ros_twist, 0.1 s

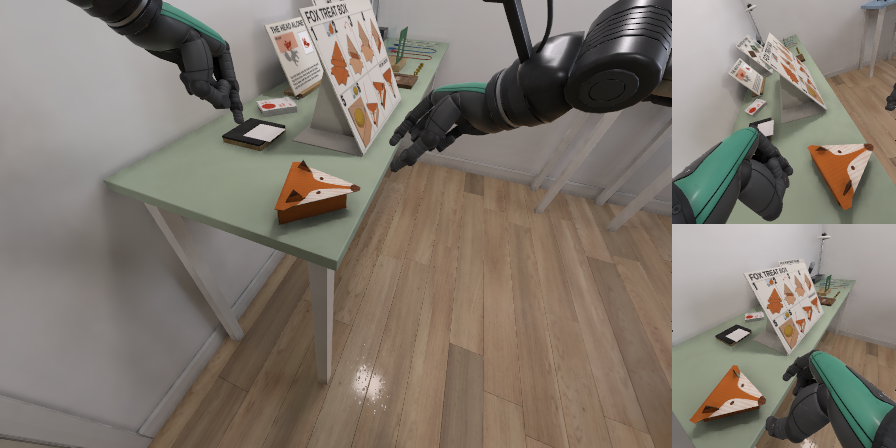R 548 -131 133, 12 60 -79, 98 -20 0, 36, tips 15 11 124, 15 82 125, 6 43 74, -10 40 66, -21 39 59. L 593 100 166, -5 -25 -97, -98 19 1, 0, tips 21 -45 80, 17 -48 125, 6 -44 74, -10 -40 66, -22 -39 60. Base. Camera 212 -8 318, 71 -8 -70, -8 -100 2

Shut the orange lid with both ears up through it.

finished: true
